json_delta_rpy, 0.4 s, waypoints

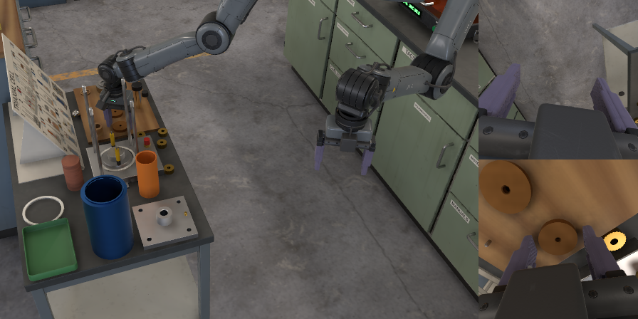R 26 -716 32, 0 1 -100, 5 100 1, 62. L 461 -55 339, 0 0 -100, 0 -100 0, 94. Base. Camera 1417 -209 1191, -74 -6 -67, -11 99 4

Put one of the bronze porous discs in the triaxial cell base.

{"right": {"position": {"x": -0.4, "y": -0.1, "z": -6.1}, "rotation": {"roll": -0.6, "pitch": 0.1, "yaw": -0.1}, "grip": 0.43}, "left": {"position": {"x": 0.0, "y": -0.2, "z": 1.4}}, "base": {"forward": -0.3, "left": 0.0, "turn_left": 0.0}}
